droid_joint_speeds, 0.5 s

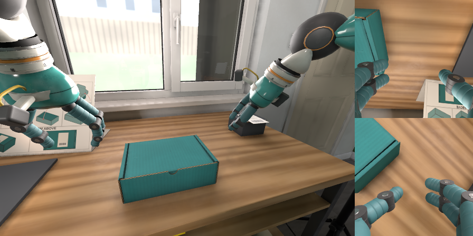R joints 67 61 -56 100 70 -59 82, 571 -172 921, 43 31 -85, 83 -51 23, 30, tips 0 -24 145, 12 23 146, -12 24 147. L joints 71 66 -60 125 65 -90 -3, 445 214 934, 32 8 -94, -24 97 0, 69, tips 0 44 145, 12 -43 146, -12 -43 146. Torso joints 477. Base. Head 0 20. Camera 201 0 1070, 94 0 -35, 0 -100 0

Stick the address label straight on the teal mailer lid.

[-0.29, 0.22, -0.09, -0.18, -0.91, 0.74, -0.54, 0.76, 0.000, 0.000, 0.000, 0.000, 0.000, 0.000, 0.000, 0.000, 0.000, 0.00, 0.00, 0.00, 0.00, 0.00, 0.00, 0.00, 0.45, 0.000, 0.000, 0.000, 0.000, 0.000, 0.000, 0.000, 0.000, 0.000, 0.000, 0.000, 0.000, 0.000, 0.00, 0.00]
